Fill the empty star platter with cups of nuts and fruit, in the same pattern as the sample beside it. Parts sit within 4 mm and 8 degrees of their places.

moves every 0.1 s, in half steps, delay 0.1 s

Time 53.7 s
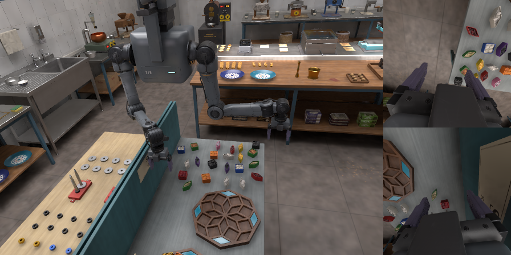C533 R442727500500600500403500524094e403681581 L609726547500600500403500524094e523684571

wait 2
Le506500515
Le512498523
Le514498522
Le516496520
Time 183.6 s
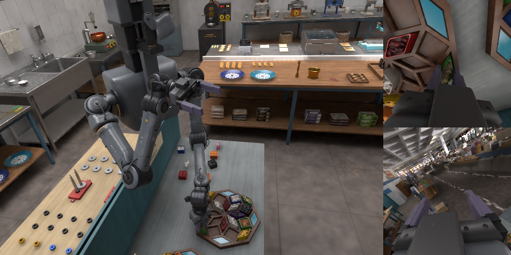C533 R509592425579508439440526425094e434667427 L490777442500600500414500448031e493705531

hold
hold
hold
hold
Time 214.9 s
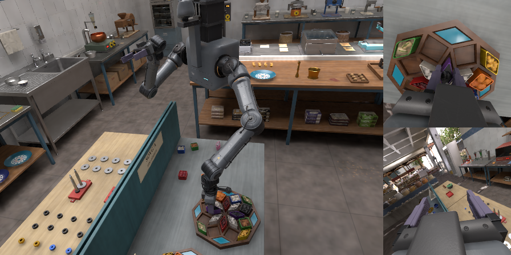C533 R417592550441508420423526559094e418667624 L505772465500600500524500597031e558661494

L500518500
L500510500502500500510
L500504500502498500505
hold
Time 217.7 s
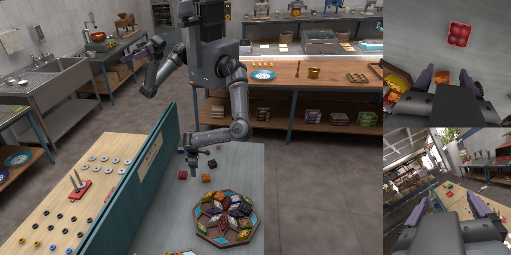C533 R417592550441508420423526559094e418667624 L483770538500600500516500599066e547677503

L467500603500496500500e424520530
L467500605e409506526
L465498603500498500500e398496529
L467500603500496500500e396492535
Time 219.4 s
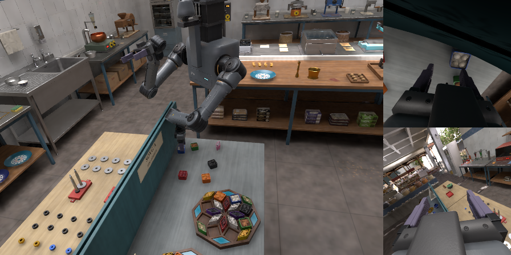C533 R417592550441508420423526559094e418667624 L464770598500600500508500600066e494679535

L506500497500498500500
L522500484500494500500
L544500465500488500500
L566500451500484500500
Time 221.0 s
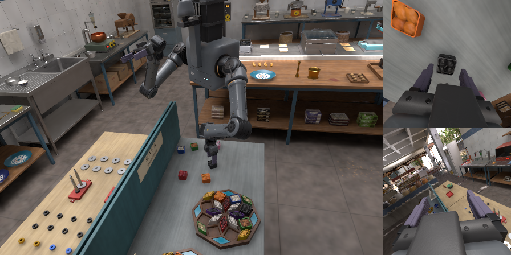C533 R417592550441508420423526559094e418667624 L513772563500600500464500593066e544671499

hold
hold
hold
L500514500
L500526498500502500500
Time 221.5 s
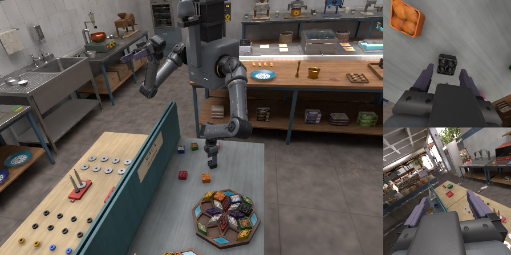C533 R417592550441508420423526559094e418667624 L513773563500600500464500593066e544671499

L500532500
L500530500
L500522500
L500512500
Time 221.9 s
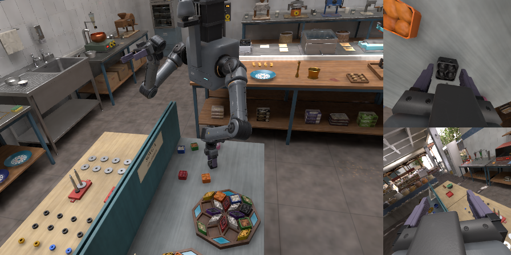C533 R417592550441508420423526559094e418667624 L513779562500600500465500594066e544673501

hold
hold
L500500500500500500481
hold
hold
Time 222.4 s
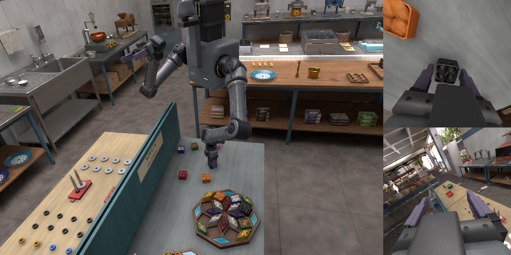C533 R417592550441508420423526559094e418667624 L513781562500600500465500594066e544674501

hold
hold
hold
hold
L500492500500500500495
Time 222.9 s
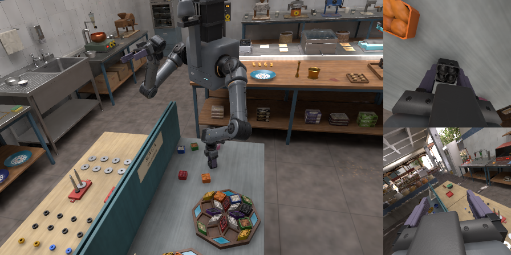C533 R417592550441508420423526559094e418667624 L513781562500600500465500594051e544674501

L500482498
L497468488500498500500
L495454471500496500500e511468477
L490446445500492500500e519452470
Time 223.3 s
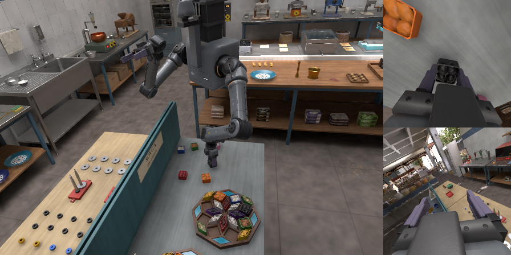C533 R417592550441508420423526559094e418667624 L512777562500600500465500594051e545672500

L487448420500488500500e534442467
L486464406500484500500e539442472
L483478400500484500500
L481490397500484500500
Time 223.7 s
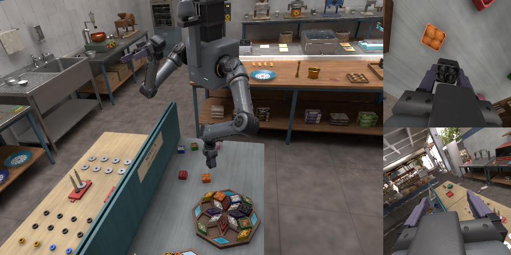C533 R417592550441508420423526559094e418667624 L510766546500600500456500590051e552660493

L481498397500484500500
L483500398500484500500
L481500397498484500500
L481500397498484500500
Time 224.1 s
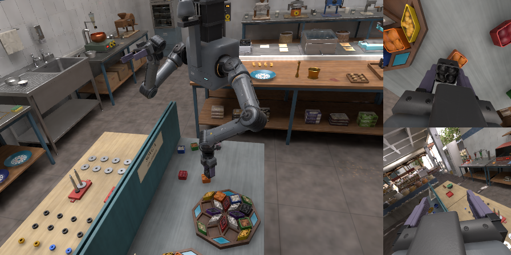C533 R417592550441508420423526559094e418667624 L505765523500600501445499584051e559652491

L481500397500484500500
L481500397500484500500e491484493
L481500397500484500500
L481500397498484500500
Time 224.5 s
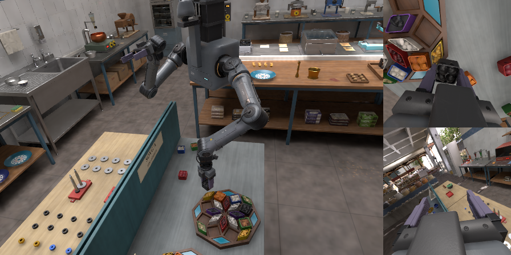C533 R417592550441508420423526559094e418667624 L501765500500600501435500576051e558649490

L483500398498484500500
L481500399500484500500
L481500399500484500500
L482500406498486500500
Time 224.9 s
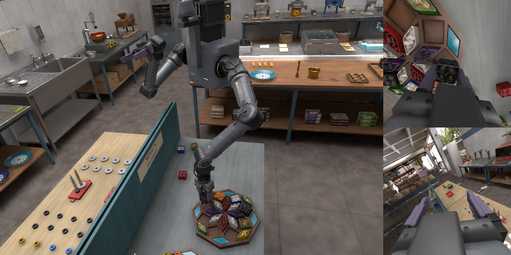C533 R417592550441508420423526559094e418667624 L497765477500600501426500568051e553649489

L485500416498488500500
L490502441500490500500
L494504465
L498504486498498500500
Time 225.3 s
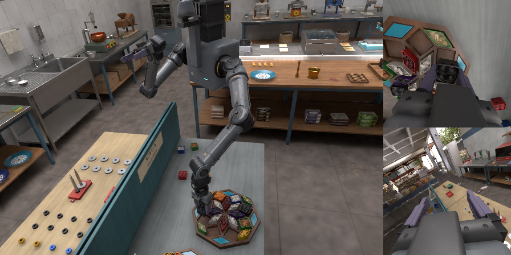C533 R417592550441508420423526559094e418667624 L494765460500600500421500561051e544652490

L500504496
L502502500
hold
hold
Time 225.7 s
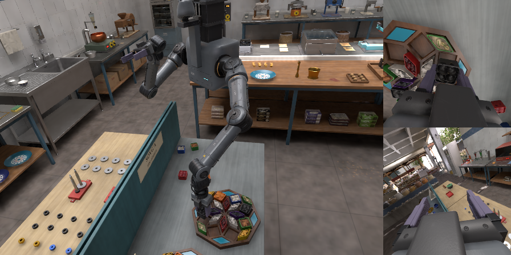C533 R417592550441508420423526559094e418667624 L493766457500600500420500560051e542652490

hold
hold
Le509518507
Le513532511
Le513532511
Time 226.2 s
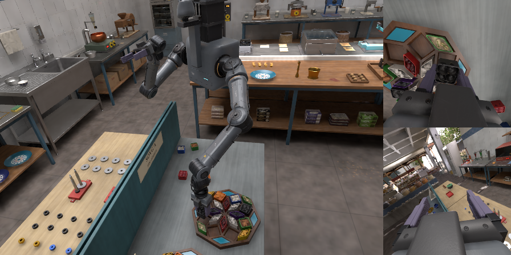C533 R417592550441508420423526559094e418667624 L493766457500600500420500560051e543654491

Le511530511
Le509530513
Le506530515
Le506530515
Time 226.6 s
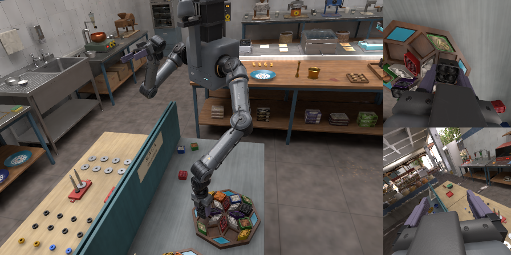C533 R417592550441508420423526559094e418667624 L493766457500600500420500560051e546661494

Le506530515
Le504530517
Le502528516
Le500528516
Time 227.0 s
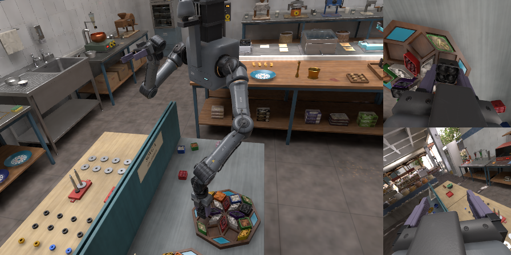C533 R417592550441508420423526559094e418667624 L493766457500600500420500560051e547667497

Le500530520
Le498530520
Le498530520
Le496530522
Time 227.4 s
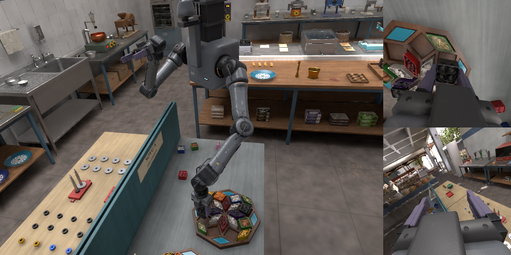C533 R417592550441508420423526559094e418667624 L493766457500600500420500560051e547674501

Le493528523
L498500500e493528523
Le491528525
Le491528527
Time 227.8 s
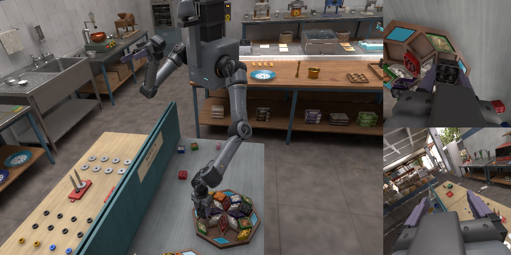C533 R417592550441508420423526559094e418667624 L493766457500600500420500560051e546680506

Le489528527
Le489528529
Le487526529
Le487526531
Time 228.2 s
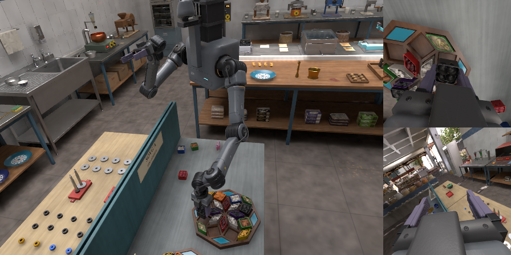C533 R417592550441508420423526559094e418667624 L493766457500600500420500560051e544686512

Le486526533
Le486526535
Le489522529
hold
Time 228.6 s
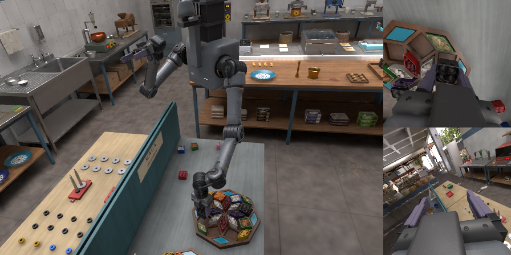C533 R417592550441508420423526559094e418667624 L493766457500600500420500560051e540692519

hold
hold
hold
L500500500
Le492510517
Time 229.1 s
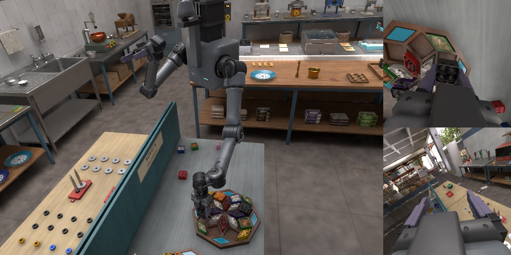C533 R417592550441508420423526559094e418667624 L493766457500600500420500560051e540693521

Le486518533
Le488520535
Le490518533
Le491516531
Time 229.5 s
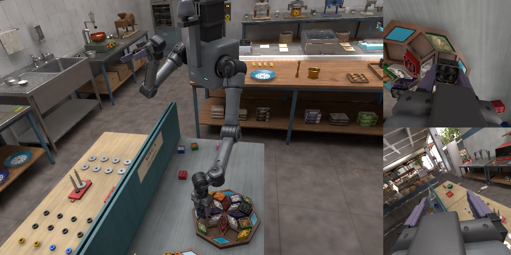C533 R417592550441508420423526559094e418667624 L493766457500600500420500560051e538696526

Le491514527
Le491514525
hold
hold
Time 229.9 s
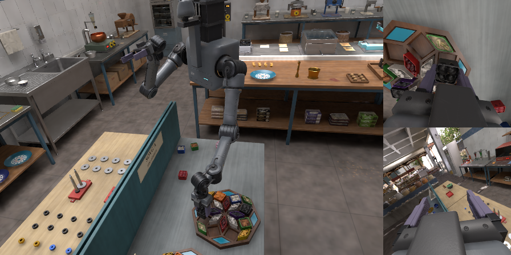C533 R417592550441508420423526559094e418667624 L493766457500600500420500560051e535699533

hold
L502514498500498500500
L504528498
L502534498500498500500
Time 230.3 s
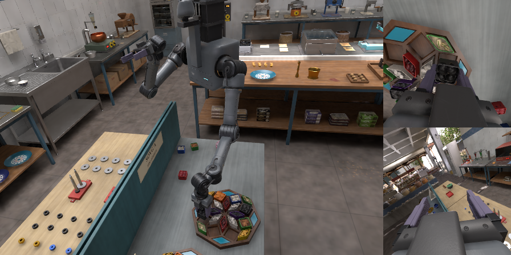C533 R417592550441508420423526559094e418667624 L494768457500600500419500559051e536699533

L500536498
L500532500
L500526500
L500516500
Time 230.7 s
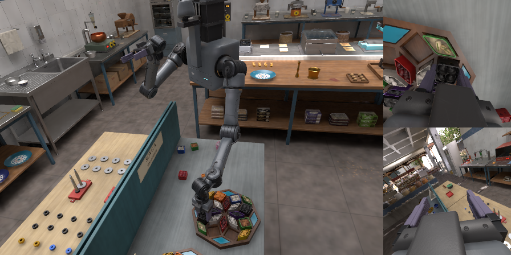C533 R417592550441508420423526559094e418667624 L494776457500600500419500558051e537698530

L500508500500500500510
L500504500500500500505
hold
hold
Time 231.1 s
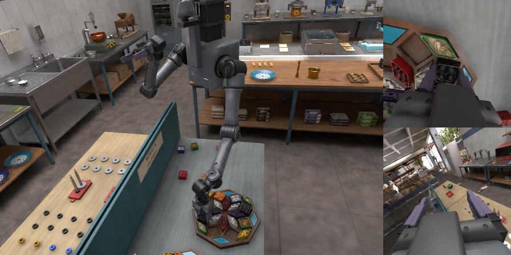C533 R417592550441508420423526559094e418667624 L494778457500600500419500558051e537698530

hold
hold
L500498500
L500492500
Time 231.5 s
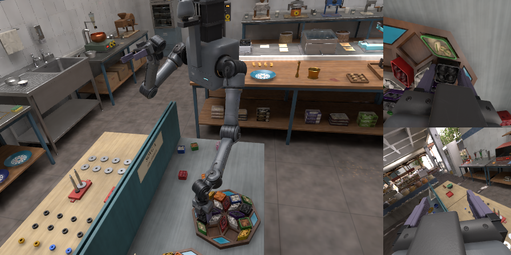C533 R417592550441508420423526559094e418667624 L494778457500600500419500558056e537698530

L500484500
L500474500
L500466500500500500510
L499472506
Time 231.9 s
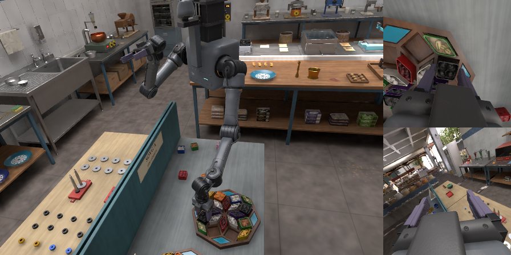C533 R417592550441508420423526559094e418667624 L494773457500600500419500558056e537699531

L496484518500502500500
L491492543500508500500
L485496567500514500500
L480502588502518500500
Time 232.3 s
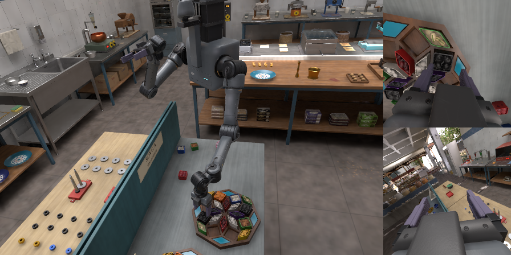C533 R417592550441508420423526559094e418667624 L492769463500600500421500562066e537701536

L477502600502520500500
L477502604500520500500
L479500604500520500500
L479500604500520500500
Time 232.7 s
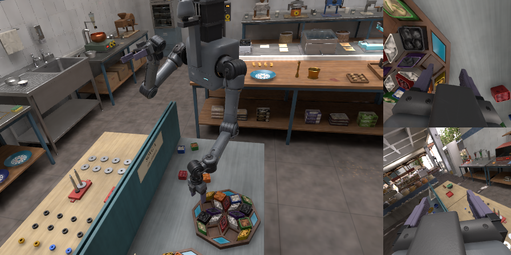C533 R417592550441508420423526559094e418667624 L488770485500600500432500573066e539707553

L477500602500520500500
L477502602502520500500
L477500602502520500500
L477500604500522500500
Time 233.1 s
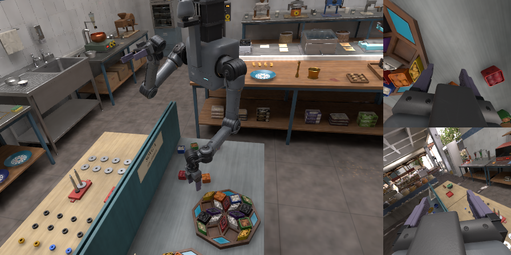C533 R417592550441508420423526559094e418667624 L483770508500600500444500583066e544709568

L477502604500522500500
L477502602502520500500
L477500602502520500500
L477500604500520500500
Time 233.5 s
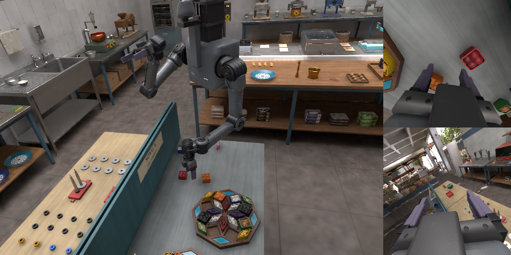C533 R417592550441508420423526559094e418667624 L477769532500600500458500591066e551709575

L477500604500520500500
L479500602502520500500
L477500602502520500500
L477500602502520500500
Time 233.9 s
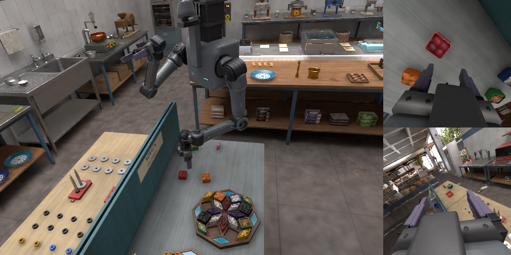C533 R417592550441508420423526559094e418667624 L473769555500600500473500596066e557709576

L477500604500520500500
L477500604500520500500
L477500602502520500500
L477500602502522500500
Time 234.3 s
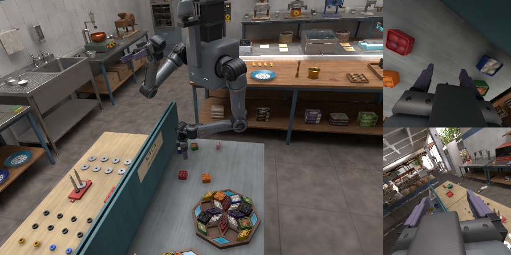C533 R417592550441508420423526559094e418667624 L468769578500600500488500599066e555709572

L477500604502522500500
L478500596502518500500
L479504584500516500500
L486510559500512502500
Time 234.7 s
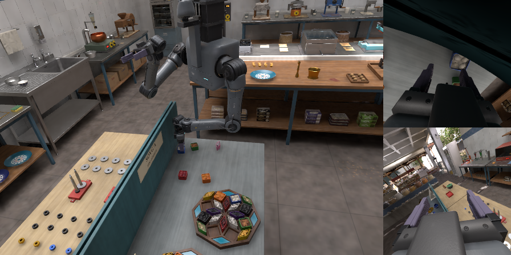C533 R417592550441508420423526559094e418667624 L463770600500600500503500600066e547709573

L492512533502506502500
L501512512502502500500
L500508504
hold
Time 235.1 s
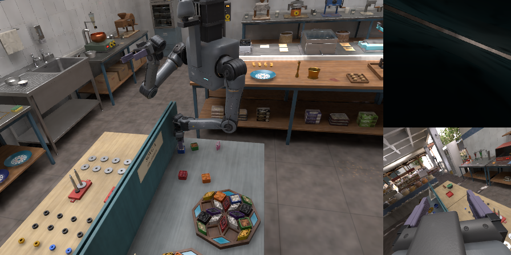C533 R417592550441508420423526559094e418667624 L461772607500600500508500600066e542709572

hold
hold
hold
L500514500
L500528498
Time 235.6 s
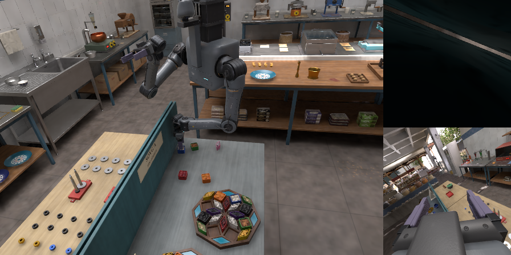C533 R417592550441508420423526559094e418667624 L461773607499600501508499600066e542709572

L498532498
L500530498498498500500
L500522500
L500512500
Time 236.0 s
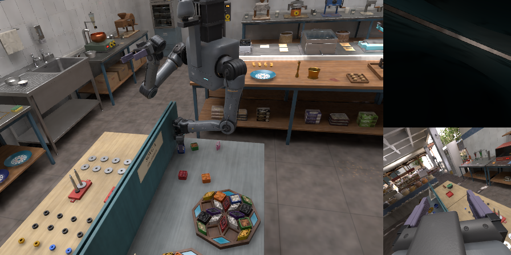C533 R417592550441508420423526559094e418667624 L461779606500600499507501600066e540709569

L500506500
L500502500
hold
L500498500502500500481
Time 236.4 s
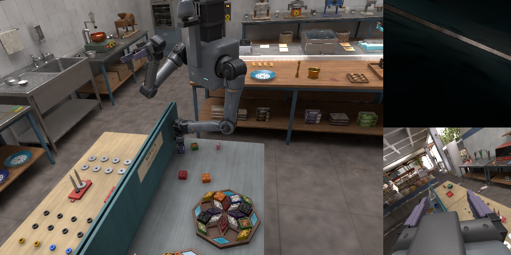C533 R417592550441508420423526559094e418667624 L461781607500600500507500600066e539709568

hold
L500500500
hold
hold
hold
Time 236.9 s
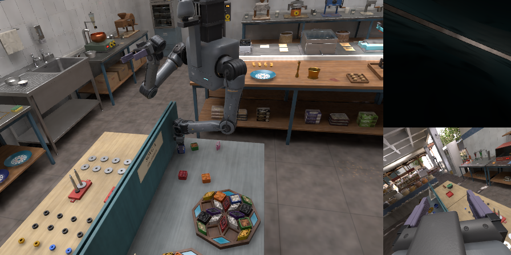C533 R417592550441508420423526559094e418667624 L461781607500600500507500600066e540709568

hold
hold
hold
L500492500500500500495
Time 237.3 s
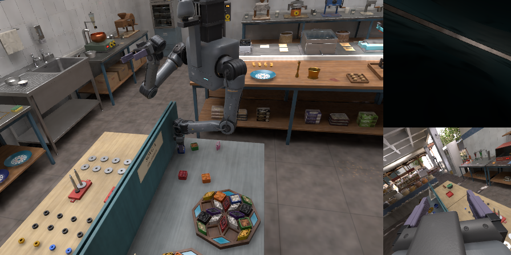C533 R417592550441508420423526559094e418667624 L461781607500600500507500600051e540709568

L500482498
L503466488
L507454473
L514448445498498498500
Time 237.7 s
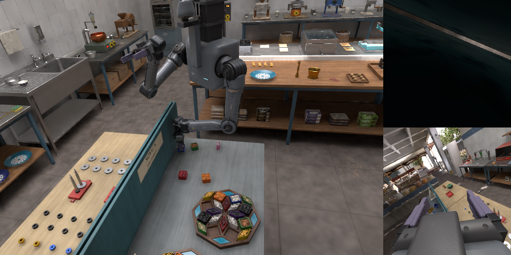C533 R417592550441508420423526559094e418667624 L462775605499600501507499600051e542709570

L521450420
L527462402500496500500
L529478395500496500500e540496522
L529490395498496500500e528496519
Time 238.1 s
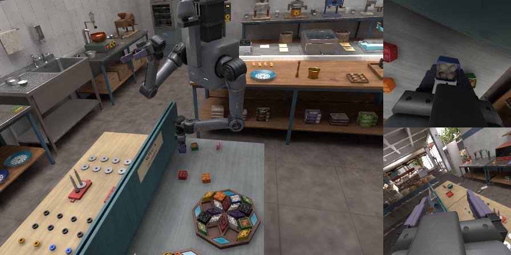C533 R417592550441508420423526559094e418667624 L467765586500600501505499600051e552709575

L528496394498496500500
L530500393498496500500
L529502395500496500500
L525500396500496500500
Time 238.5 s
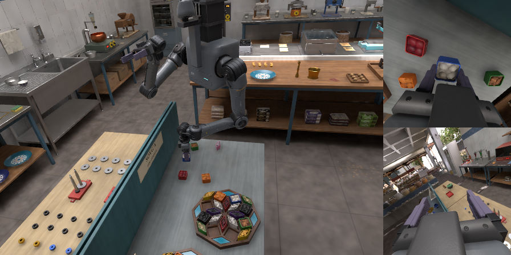C533 R417592550441508420423526559094e418667624 L473765562500600500502500600051e557708580

L526500394498496500500
L528500392498496500500
L528500394498496500500
L527498396498496500500
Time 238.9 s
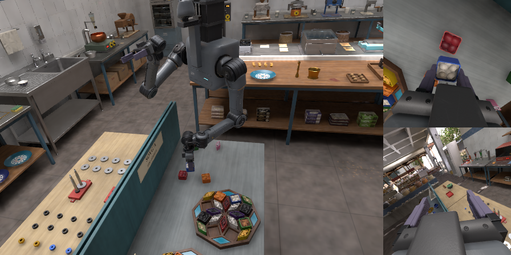C533 R417592550441508420423526559094e418667624 L480765539500600501499499600051e554708582

L528498394500496500500
L528500392500496500500
L526500394498496500500
L526498392498496500500
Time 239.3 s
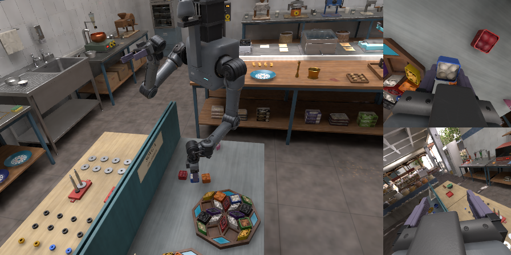C533 R417592550441508420423526559094e418667624 L486765515500600501496499600051e545709578

L528498392500496500500
L528498394500494500500
L528498394
L529498395498496500500
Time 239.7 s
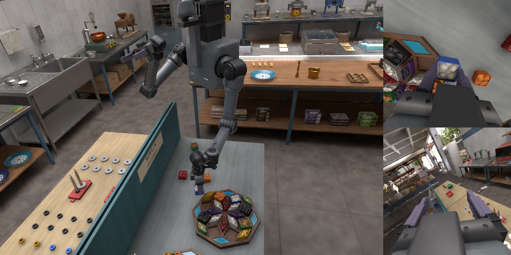C533 R417592550441508420423526559094e418667624 L492765492500600501492499600051e538708565

L530498393498496500500
L528500394498496500500
L528500394498496500500
L529498395500496500500
